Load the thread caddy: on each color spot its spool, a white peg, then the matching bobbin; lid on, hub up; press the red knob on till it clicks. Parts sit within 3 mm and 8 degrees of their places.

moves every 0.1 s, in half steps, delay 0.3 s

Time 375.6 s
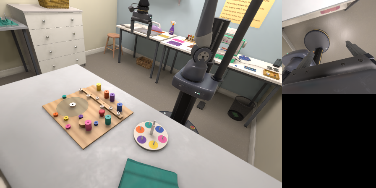C536 R506559487499600500417500556110e588480478

hold
B502497500
B507490500
B515480500
B522470500
B528462501
B532456501
B535451501
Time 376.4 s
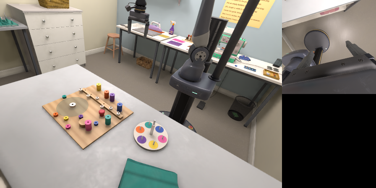C536 R497559487499600499417500556110e578480478

B537448500
B537449500
B537450501
B533454501
B529459500
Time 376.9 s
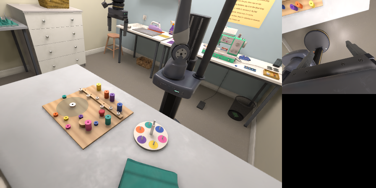C536 R464559485499600499417500556110e546480476

B524467500
B518476501
B511485501
hold
hold
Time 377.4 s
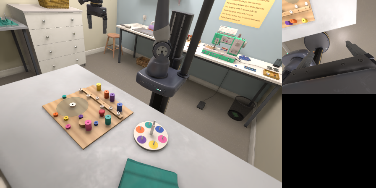C536 R439559484500600500417500555110e521480475

hold
hold
hold
R500500500
hold
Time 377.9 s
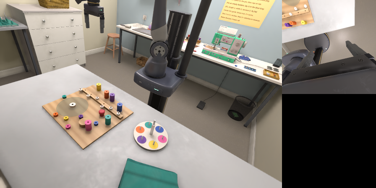C536 R438559484500600499417500555110e519480475

hold
R506500487500500500460
R512500468500500500460
R518498447500498500460
R524498431500498500460
R532498414500500500460
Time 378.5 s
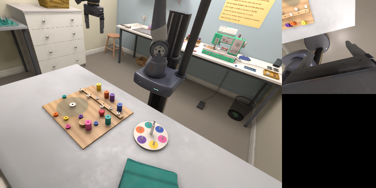C536 R438559481500600499417500555099e520479474

R535500402500500500460
R537500396500498500467
R535500395
R537500396
R537500396
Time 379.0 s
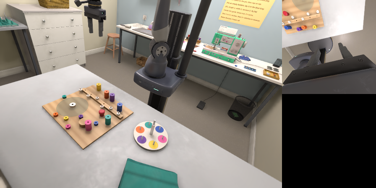C536 R447559457500600500416499554054e527478471

R535500395500498500500
R535500395
R535502395497498499500
R534504396497498499500
R535510395
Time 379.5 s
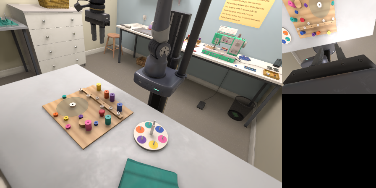C536 R458559425499600501415499553039e529478467

R535516395499498498500
R535524397
R533534401
R532546404498498501500
R529556411
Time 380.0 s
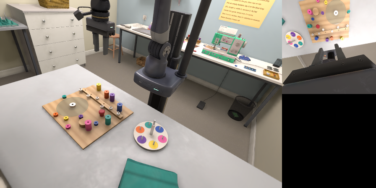C536 R468564397500600500415500552039e524480457

R528568419
R523580430
R517590443499498498500
R514596457
R512596471
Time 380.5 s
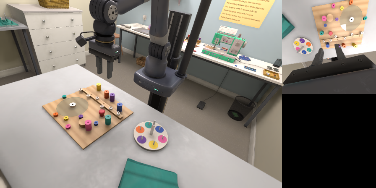C536 R475579376500600500414499551039e517486441

R507588481
R503572491
R502556499
R501536502
R500522500
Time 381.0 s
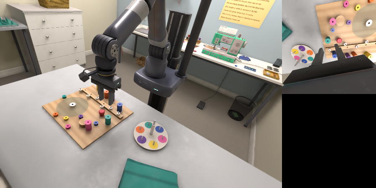C536 R478605368500600500414500551039e512494427

R500510500
hold
R499500503
hold
hold
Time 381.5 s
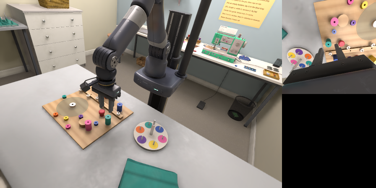C536 R478610368500600500414500551039e510497424

hold
hold
hold
R501496504
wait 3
R507508503
R513516506500498500500
R511528505
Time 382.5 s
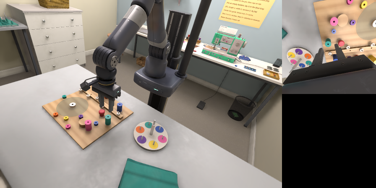C536 R478609368500600500414500551039e510497425

R505536504
R501532502
R501520502
R501508502
R501504502
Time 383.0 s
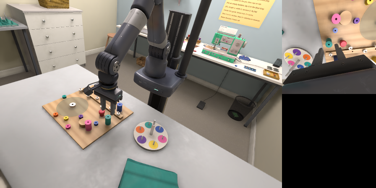C536 R480616369500600500413500550039e509499421

hold
hold
hold
R499506503
R499514503
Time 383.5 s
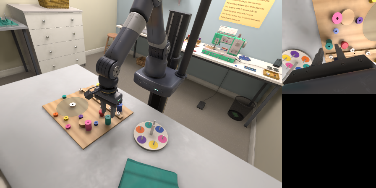C536 R480619369500600500413500550039e509500421

R499524503
R500530500
R500528500
R501520502
R499512503
R499508503500500500483
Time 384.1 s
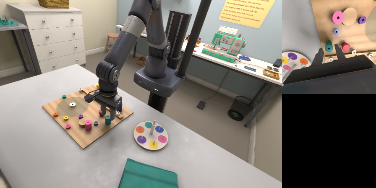C536 R479625369500600500413500550039e507503418

hold
R501502502
hold
hold
hold
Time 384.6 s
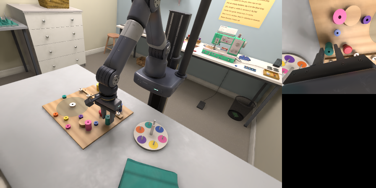C536 R479627369500600500413500550027e506504417

hold
R501490502
R501478502
R508460502500498500500
R521446503500494500500
R547444505500488500500
R574452506500482500500
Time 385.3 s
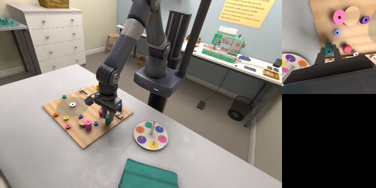C536 R480623369500600500413500549026e508502419

R594470507500478500500
R604484508500476500500
R605496507500474500500
R605500507500474500500
R599504508501474497500
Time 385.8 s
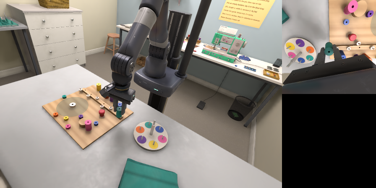C536 R498613370500600500407499536026e521493425

R587506507501478497500
R567514506499484498500
R550518503500488500500
R528518503500492500500
R511516502
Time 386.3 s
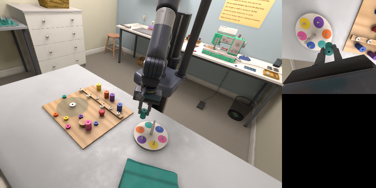C536 R524614371500600500401500515026e532491425

R502510503
hold
hold
hold
R500500500
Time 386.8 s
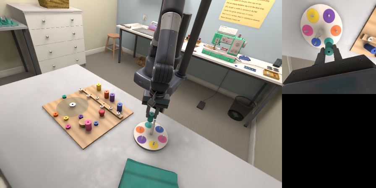C536 R529618372499600500400499510026e534492423

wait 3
R498500501
R498504501
R501508502
R501510502
R499510503
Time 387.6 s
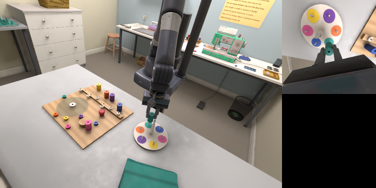C536 R529619371499600500400499510026e534493422

R498510501
R498510501
R498510501
R499510503
R501510502
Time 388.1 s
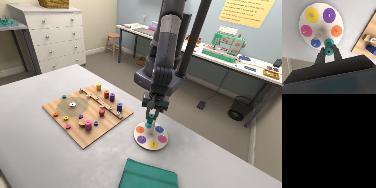C536 R530622371499600500400499510026e534494420

R501510502
R498510501
R498510501
R498510501
R501510502
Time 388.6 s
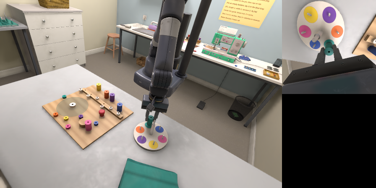C536 R530625371499600500400499510026e534496418

R501508502
hold
hold
R500500500
hold
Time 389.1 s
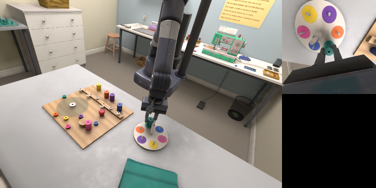C536 R529627371499600500400499510026e533497416

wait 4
R501500502499500498513
hold
R499498503500500500500
R498498501
R498494501
R499488503
R499480503
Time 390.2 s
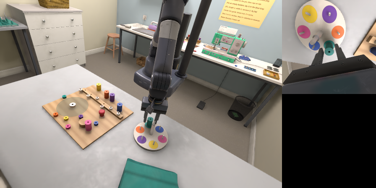C536 R530627371500600500400500510039e533497417

R501474502
R495464503
R487456509500504500500
R469458518500510500500
R448468530500518500500
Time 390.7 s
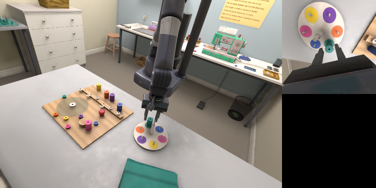C536 R529621371500600500400500510039e534494421

R428480541500524500500
R420492546500526500500
R417498546500526500500
R419500544500526500500
R422502545500526500500
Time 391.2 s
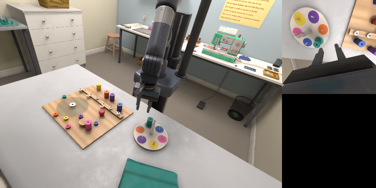C536 R512614381500600500404500529039e527489430

R427506542501524502500
R440510533501520502500
R455516526500516500500
R473518518500510500500
R485518510
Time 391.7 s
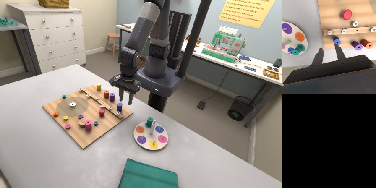C536 R493616391500600500413500549039e518488435

R495512503
hold
hold
R501500502500502500500
hold
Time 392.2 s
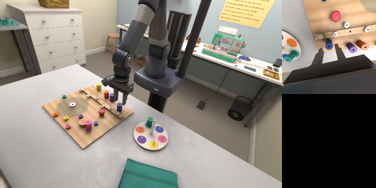C536 R490619393500600500414500552039e514490433

hold
hold
R498512501
R498524501
R498532501
R498532501
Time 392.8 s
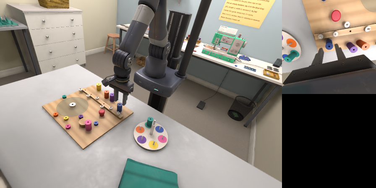C536 R490620393500600500415500553039e514491432

R498524501
R501512502498500501482
R501506502
hold
hold
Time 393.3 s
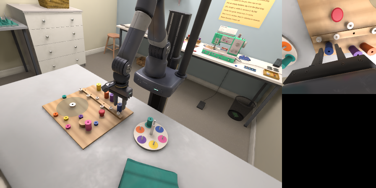C536 R490627393500600500415500553038e511494428

hold
hold
R499500503500500500494
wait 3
R500500500
R500498500
R500490500
R501478502
R506460498500498500500
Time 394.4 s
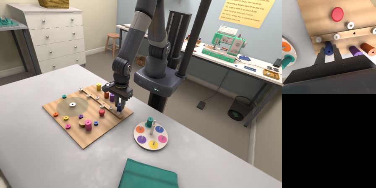C536 R490627393500600500415500553027e511494427

R516444494500494500500
R537438483500488500500
R559444470500482500500
R577462461502476499500
R590478454502470499500
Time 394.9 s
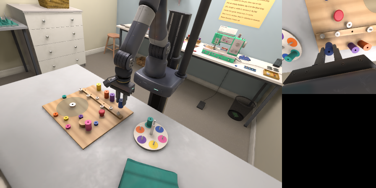C536 R494616391500600500413500548027e518489434

R593490452500468500500
R593496452499470498500
R595500451499470498500
R593504452499470498500
R588508456499472498500
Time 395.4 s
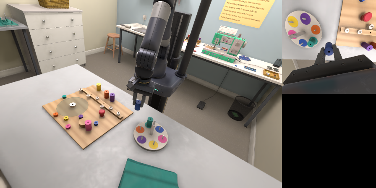C536 R518610378499600500403499524027e530487432

R577516463499474498500
R556524472499482498500
R535530481499488498500
R518526491500494500500
R508518497
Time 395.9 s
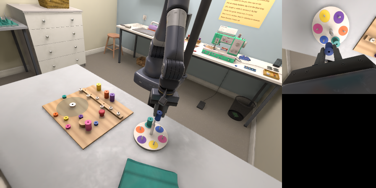C536 R541615367500600500400500499027e539492423

R501510502
hold
hold
hold
hold
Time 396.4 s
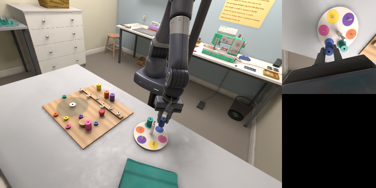C536 R542618366500600500400500497027e540494419

hold
hold
R497500502
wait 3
R499500503
R501504504
R501508504
R499510503
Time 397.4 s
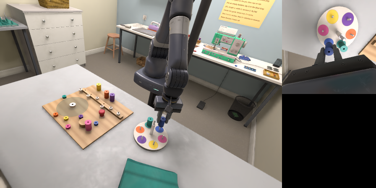C536 R542619366500600500400500497027e540494419

R498510501
R498510501
R498508501
R499508503
R499510503
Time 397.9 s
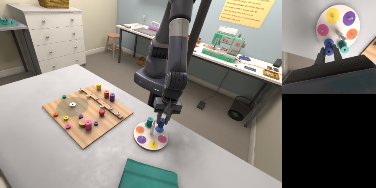C536 R542622366500600500400500497027e540496418

R498512501
R498510501
R498510501
R499510503
R499510503
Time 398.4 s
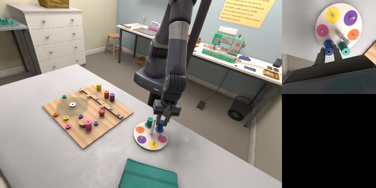C536 R542625366500600500400500497027e540497416

R499508503
R498504501
hold
hold
R498498501
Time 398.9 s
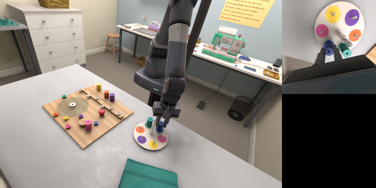C536 R542627366500600500400500497027e540498414

hold
hold
hold
R499500503500500500513
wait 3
R498498501
R498494501
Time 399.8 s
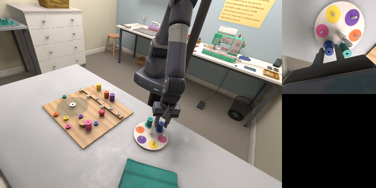C536 R542627366500600500400500497040e540498414

R498488501
R498478501
R499470503
R491458508500504500500
R481450515500510500500
R465458526500520500500
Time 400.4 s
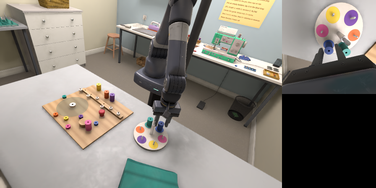C536 R542624366500600500400500497040e540496417

R450472536500528500500
R438486544500534500500
R436494545500536500500
R436498548500536500500
R435498546500536500500
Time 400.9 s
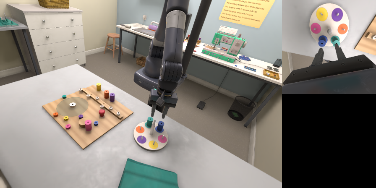C536 R533614372500600500401500514040e535490427

R435498546500536500500
R436498545500536500500
R437500547501536502500
R436500545501536502500
R436498545499536503500
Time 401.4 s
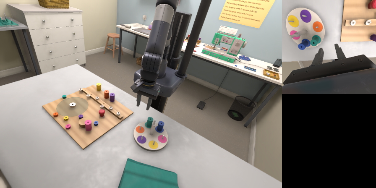C536 R516613385501600500412501547040e527487434

R436498545498536501500
R437500547500536500500
R436500545501536502500
R436500545501536502500
R436498545500536500500
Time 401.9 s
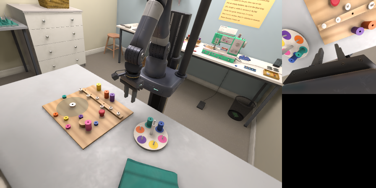C536 R496614398500600499435501576040e520485440

R436500545500536500500
R438502544501536502500
R440504543501534502500
R446508538500530500500
R458514531500524500500
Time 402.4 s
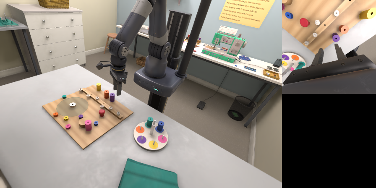C536 R481614409500600500462501592040e512486445

R466516525501520502500
R479516516501512502500
R490516507500506500500
R497510502
hold
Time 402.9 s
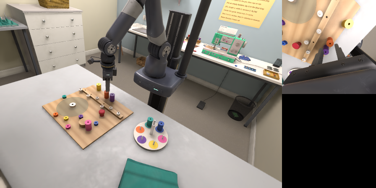C536 R468617417500600500485500599040e505488446

R501500502
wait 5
R502500499
hold
hold
hold
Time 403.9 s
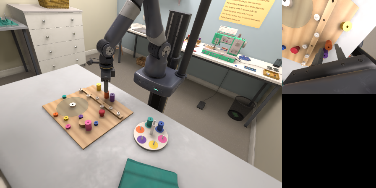C536 R468619418500600500486500599040e503489446

R503512501
R502526499
R502532499
R500530500
R501522502
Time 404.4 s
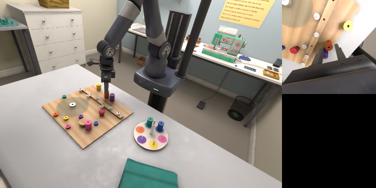C536 R468622417500600500486500599040e502490444

R501514502500500500482
R501508502
hold
R500500500
hold
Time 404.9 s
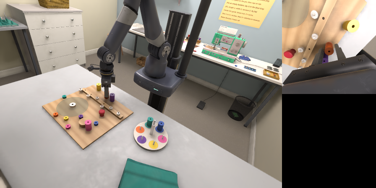C536 R468627417500600500486500599031e498493441

hold
R501500502500500500494
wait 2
R500490500
R500478500
R503458498500498500500
R507442493500494500500
R520430479500486500500
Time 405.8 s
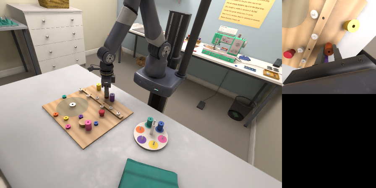C536 R468626417500600500486500599026e499492442

R533428466500478500500
R544438454500470500500
R548456449500464500500
R550472445500464500500
R552480444499464498500
